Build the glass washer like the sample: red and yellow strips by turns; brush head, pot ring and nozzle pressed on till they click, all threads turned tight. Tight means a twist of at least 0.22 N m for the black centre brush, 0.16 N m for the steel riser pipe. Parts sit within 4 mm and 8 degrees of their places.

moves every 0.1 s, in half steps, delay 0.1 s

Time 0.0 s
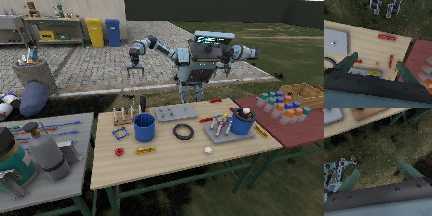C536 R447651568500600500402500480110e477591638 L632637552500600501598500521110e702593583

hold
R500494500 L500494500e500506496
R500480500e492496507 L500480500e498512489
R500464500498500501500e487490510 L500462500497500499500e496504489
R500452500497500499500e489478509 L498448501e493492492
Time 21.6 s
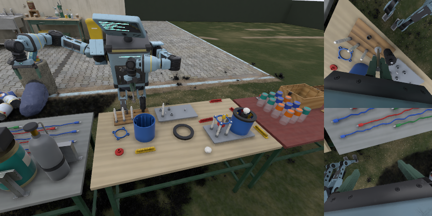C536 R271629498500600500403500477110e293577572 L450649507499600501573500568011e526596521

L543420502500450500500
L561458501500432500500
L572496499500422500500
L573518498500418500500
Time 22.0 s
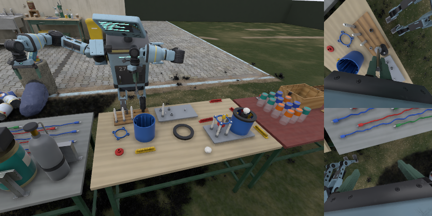C536 R271629498500600500403500477110e293577572 L459632507499600501546500589011e534587526

L572528499502418499500
L573534501502418499500e559508544
L573534501500418500500e557508548
L574532499500418500500e552512548
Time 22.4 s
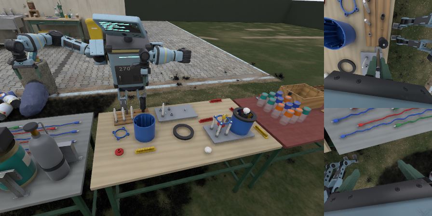C536 R271629498500600500403500477110e293577572 L475638506500600501485499599011e547588534

L573532498500418500500e551516549
L572532499500418500500e545518548
L572532499500418500500e541516548
L574534499500416500500e536516548
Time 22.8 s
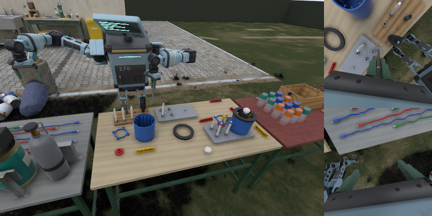C536 R271629498500600500403500477110e293577572 L491645506499600501429499571011e558592545

L573534501500418500500e534518549
L572544499500418500500e531522547
L569556498500420500500e527526545
L556566499503438501500e520530533
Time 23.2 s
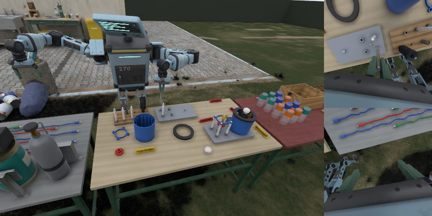C536 R271629498500600500403500477110e293577572 L508654506499600500401499514011e567596556

L538568498500458500500e512528521
L519558500500478500500
L507542500500490500500
L502522499
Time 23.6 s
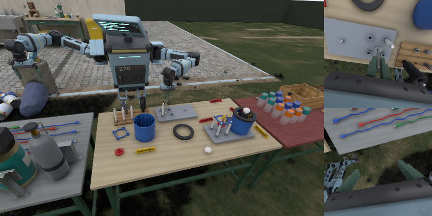C536 R271629498500600500403500477110e293577572 L517668506499600501402499480011e570602561

hold
hold
hold
hold
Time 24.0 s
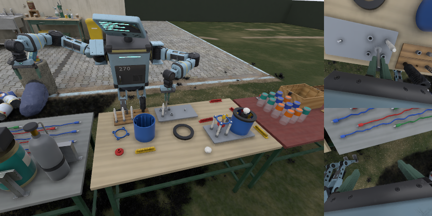C536 R271629498500600500403500477110e293577572 L517671505499600501402500478011e570604561

L500500500
L501502502
L501504502
L501506502
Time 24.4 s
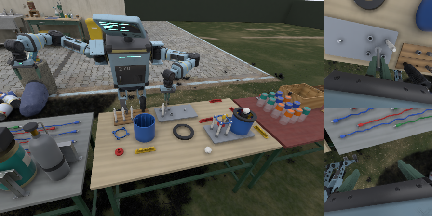C536 R271629498500600500403500477110e293577572 L517671505499600501402500478011e570604561

L501508502501500497500
L501508502
L499510503
L500510500
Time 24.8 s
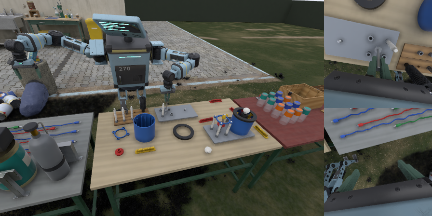C536 R271629498500600500403500477110e293577572 L517673506501600501402501478011e570604561

L500510500
L500510500
L500510500
hold
